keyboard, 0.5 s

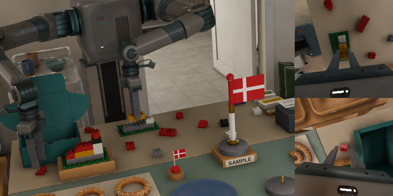R -461 784 1513, -1 100 0, 17 0 98, 50. L -124 761 1795, 0 100 0, 25 0 -97, 30. Base. Camera 832, -4 36 93, 99 10 0

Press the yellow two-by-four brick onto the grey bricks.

L> d1 f18 x30
